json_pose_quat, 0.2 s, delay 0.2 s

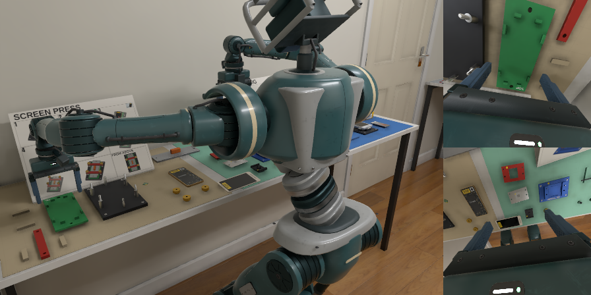R 411 -65 244, 0 0 -100, 0 -100 0, 110. L 457 556 61, 0 0 -100, 0 100 0, 103. Base. Camera -566 660 564, 77 -52 -37, -57 -82 -2
{"right": {"position": [0.411, -0.065, 0.244], "rotation": [0.000, -1.000, 0.000, 0.000], "gripper": 0.110}, "left": {"position": [0.457, 0.556, 0.061], "rotation": [0.002, -0.002, -1.000, 0.002], "gripper": 0.103}, "base": [0.000, 0.000, 0.000]}

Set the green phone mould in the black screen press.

{"left": {"position": [0.454, 0.554, 0.026], "rotation": [0.002, 0.002, -1.000, 0.002]}}
